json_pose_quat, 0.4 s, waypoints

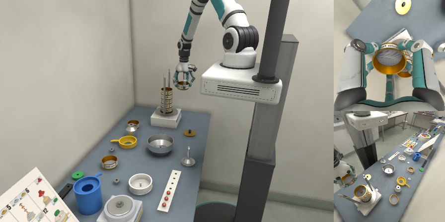R 417 -356 287, 0 0 -100, 99 15 0, 74, tips 0 -44 147, 42 -14 146, 26 37 147, -27 37 146, -43 -14 146. Base. Camera -40 1046 749, 34 -85 -41, -92 -38 1
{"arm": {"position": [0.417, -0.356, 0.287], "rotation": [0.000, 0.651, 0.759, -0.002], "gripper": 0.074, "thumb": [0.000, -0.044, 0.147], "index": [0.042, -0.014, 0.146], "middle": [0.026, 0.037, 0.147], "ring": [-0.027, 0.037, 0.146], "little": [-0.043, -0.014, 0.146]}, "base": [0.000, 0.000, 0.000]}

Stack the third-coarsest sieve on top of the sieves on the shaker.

{"arm": {"position": [0.496, -0.340, 0.289], "rotation": [-0.001, 0.650, 0.760, 0.001], "gripper": 0.059, "thumb": [0.000, -0.034, 0.144], "index": [0.028, -0.009, 0.142], "middle": [0.017, 0.024, 0.142], "ring": [-0.018, 0.024, 0.142], "little": [-0.028, -0.009, 0.142]}}
